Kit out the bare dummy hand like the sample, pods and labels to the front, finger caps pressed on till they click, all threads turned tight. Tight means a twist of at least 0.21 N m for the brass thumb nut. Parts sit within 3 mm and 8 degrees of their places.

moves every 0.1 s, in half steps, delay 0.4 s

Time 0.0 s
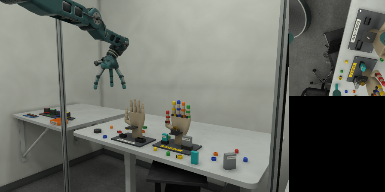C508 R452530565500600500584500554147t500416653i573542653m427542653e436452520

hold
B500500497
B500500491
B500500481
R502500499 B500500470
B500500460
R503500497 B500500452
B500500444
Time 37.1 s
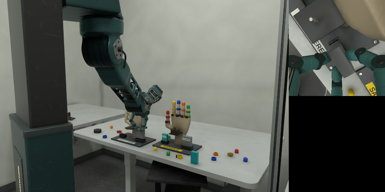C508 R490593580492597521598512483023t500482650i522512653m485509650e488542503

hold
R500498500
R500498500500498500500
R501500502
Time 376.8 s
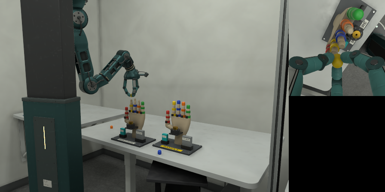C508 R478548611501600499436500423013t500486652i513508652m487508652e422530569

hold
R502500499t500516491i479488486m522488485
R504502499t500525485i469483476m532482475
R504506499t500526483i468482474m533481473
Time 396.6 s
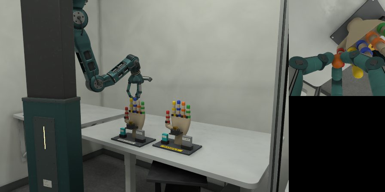C508 R484552619494600502459499409013t500486652i513508652m487508651e430527573

R506512471498502499500
R504522484498502499500
R501524496
R500516500
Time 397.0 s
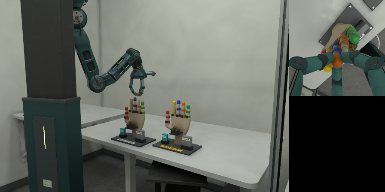C508 R489546605499600501453500412013t500486652i513508652m487508651e432527570

hold
R500500500
hold
Rt500513493i483491490m515491491
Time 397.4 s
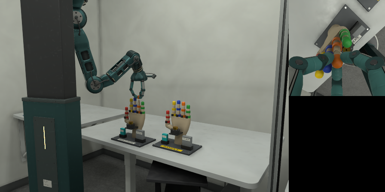C508 R489550602500600500452500412013t500486652i513508652m487508651e430528568

R498500501t500521488i474485481m525486483
R498502501t500526483i468482474m531482476
R498508501i468482474m531482475
R498516501
R500520500
R500520500
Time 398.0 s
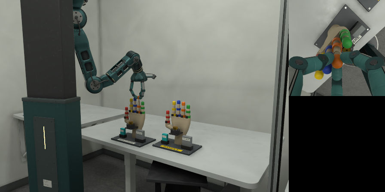C508 R489550602500600500452500412012t500486652i513507652m487508651e429528567

R500520500
R500520500
R500518500
R500522500
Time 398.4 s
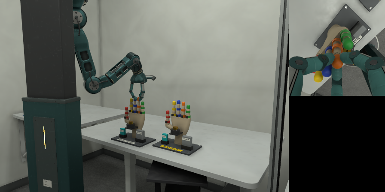C508 R489553602500600500452500412011t500487651i513507651m487507651e428529567

R500526500
R500528500
hold
R498526501
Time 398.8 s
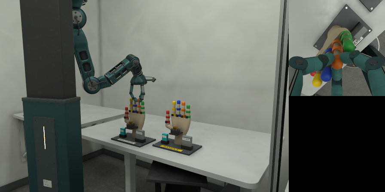C508 R489555602501600500452501412011t500487651i512507651m487507651e426529567

hold
hold
R500518500
R500510500t500519489i475486483m524486484
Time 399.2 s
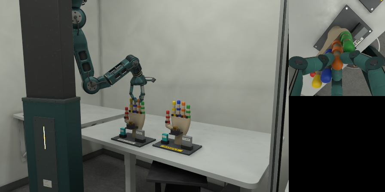C508 R489555602501600501452501412011t500487651i512507651m487507650e426529566

R500504500t500507497i491495496m509495496
R498502501t500499500i500500501m500500501
R498502501i501500500m499500500
R498502501t500499499
Ri500500499m500500499
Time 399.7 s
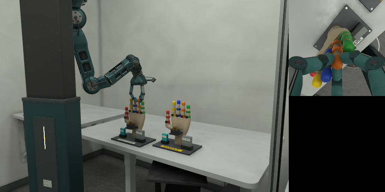C508 R489555602501600500452501412011t500487651i513507651m487507651e426529566

hold
hold
Rt500501500
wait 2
R500488500i499499500
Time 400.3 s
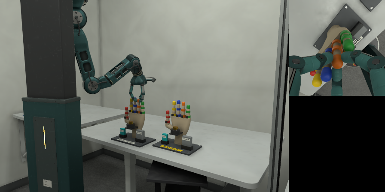C508 R489555602500600500452500412016t500484651i515508651m485508651e426529567

R500474500t500499500i501501500m498501500
R500456500t500490501i508505500m492505501
R499448496502504499500t500483501i514508500m486508501
R495460485507516496500t500480501i517510501m483510501
R489478470513530494500t500481500i517510501m482510501
R480490456519542492500t500486500i513507500
R477492451522548489500i508504500
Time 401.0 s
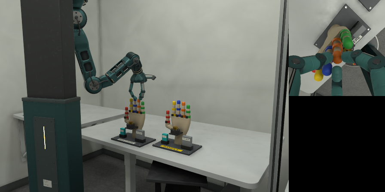C508 R489550602500600500452500412021t500481651i517510651m483510651e429528567

R476490455522544489500
R478488463518536490500
R486490475512526492500
R492492486507516496500
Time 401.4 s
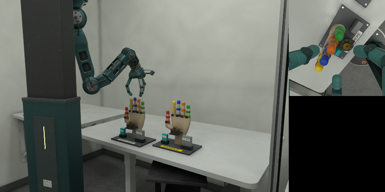C508 R487544597504600508437509423068t500457652i536521652m463521653e424530564

R496496495504508499500
hold
hold
hold
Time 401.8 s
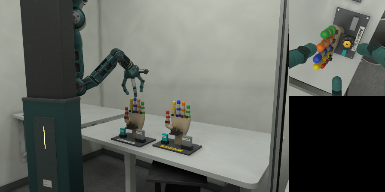C508 R483542589515597519420523444074t500454652i539523652m461523653e410531560

hold
hold
hold
hold
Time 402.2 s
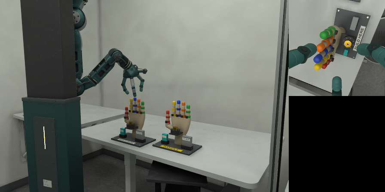C508 R483541589516597520418525448074t500454652i539523652m461523653e408531560

hold
hold
hold
hold
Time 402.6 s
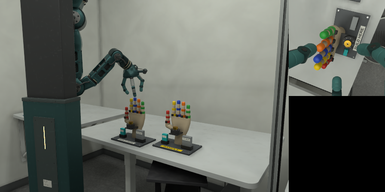C508 R483541589516597520418524448074t500454652i539523652m461523653e408531560

hold
hold
hold
hold
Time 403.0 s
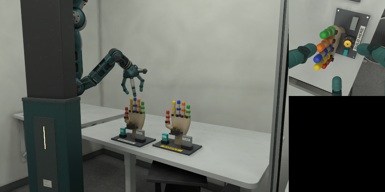C508 R483541589516597520418524448074t500454652i539523652m461523653e408531560

done
